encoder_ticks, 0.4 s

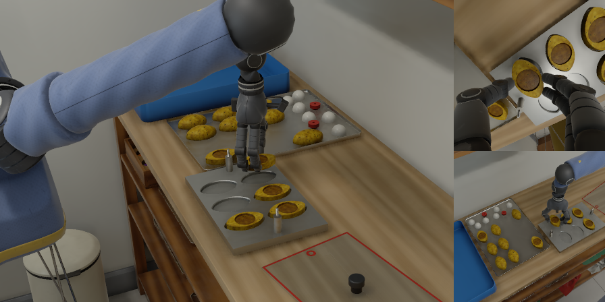R joints 126 41 -123 124 -69 17 -55, 632 -218 77, 1 0 -100, -72 -70 -1, 52, tips 0 -40 176, 15 32 178, -15 37 178. Torso joints 536. Base. Camera -161 -1623 958, 40 79 -47, 87 -48 -6
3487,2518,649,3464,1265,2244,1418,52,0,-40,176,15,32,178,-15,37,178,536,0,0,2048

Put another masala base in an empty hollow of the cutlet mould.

3480,2520,644,3465,1265,2233,1415,37,0,-35,175,15,27,177,-15,36,177,536,0,0,2048
